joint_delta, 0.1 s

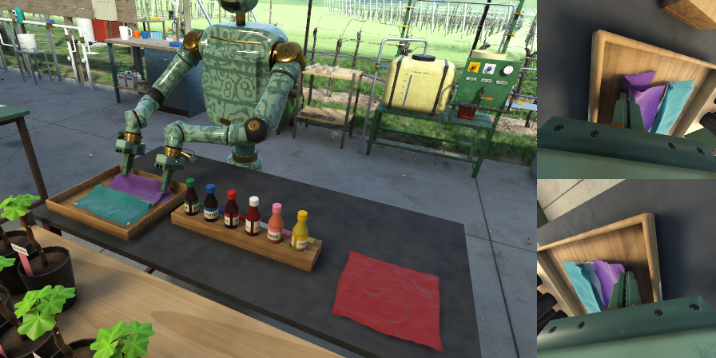R joints 36 28 -48 90 53 -86 -31, 534 -180 44, 41 7 -91, -90 -14 -42, 2. L joints 48 5 -71 75 47 -96 12, 511 11 31, 42 6 -91, 90 13 43, 2. Torso joints 391. Base. Camera 1207 890 666, -75 -46 -48, -55 83 5

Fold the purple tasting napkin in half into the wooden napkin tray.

R500500500500500500500498 L500501502505503494502518 B500500500
